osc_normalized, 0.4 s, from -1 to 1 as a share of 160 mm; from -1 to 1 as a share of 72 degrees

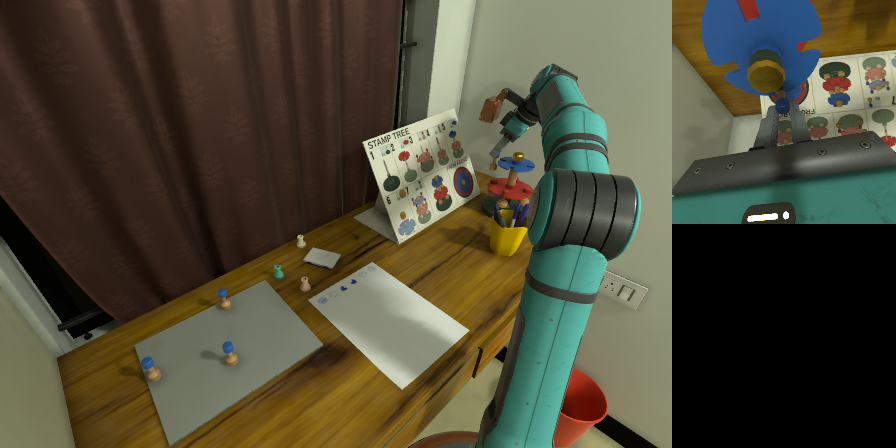R 366 -718 185, 44 -2 -90, 5 100 0, 17. Camera 119 359 617, 52 -64 -56, -79 -61 -4

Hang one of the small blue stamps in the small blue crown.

[-0.100, 0.003, -0.002, 0.000, 0.000, 0.000, 1.00]
